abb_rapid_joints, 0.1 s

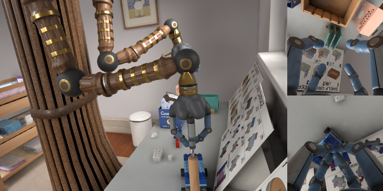R joints 9 7 -17 96 2 -101 -5, 612 -182 136, 0 1 -100, 97 24 0, 3, tips 0 -17 179, 17 0 179, 0 6 167, -17 0 179. L joints 93 -23 -54 131 -12 -97 -72, 499 419 266, 28 14 -95, -88 42 -20, 80, tips 0 50 179, 50 0 179, 0 -50 179, -50 0 179. Torso joints 574. Camera 752 -835 526, -40 87 -29, 92 38 -13
T_ROB_R: MoveAbsJ [8.6,6.6,-16.8,96.3,2.0,-101.1,-5.4], vmax, fine, tool0;
T_ROB_R: g_MoveTo 3.2;
T_ROB_R: Set_thumb [0.0,-17.0,178.7];
T_ROB_R: Set_index [17.3,-0.1,178.7];
T_ROB_R: Set_middle [-0.3,5.8,166.6];
T_ROB_R: Set_ring [-17.4,-0.1,178.9];
T_ROB_L: MoveAbsJ [93.3,-23.2,-54.5,130.6,-12.1,-97.1,-71.8], vmax, fine, tool0;
T_ROB_L: g_MoveTo 79.6;
T_ROB_L: Set_thumb [0.0,49.6,178.6];
T_ROB_L: Set_index [49.7,0.0,178.7];
T_ROB_L: Set_middle [0.0,-49.6,178.9];
T_ROB_L: Set_ring [-49.7,0.0,178.9];
Set_torso [574.4];

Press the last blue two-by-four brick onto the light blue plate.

T_ROB_R: MoveAbsJ [9.0,6.6,-16.6,95.8,2.0,-100.7,-5.9], vmax, fine, tool0;
T_ROB_R: g_MoveTo 6.0;
T_ROB_R: Set_thumb [0.0,-16.9,178.9];
T_ROB_R: Set_index [17.6,-0.1,178.5];
T_ROB_R: Set_middle [-0.3,8.8,170.7];
T_ROB_R: Set_ring [-17.3,-0.1,178.9];
T_ROB_L: MoveAbsJ [93.4,-23.1,-54.6,130.6,-12.1,-97.0,-71.7], vmax, fine, tool0;
T_ROB_L: g_MoveTo 79.7;
T_ROB_L: Set_thumb [0.0,49.7,178.6];
T_ROB_L: Set_index [49.8,0.0,178.6];
T_ROB_L: Set_middle [0.0,-49.3,178.8];
T_ROB_L: Set_ring [-49.3,0.0,178.8];
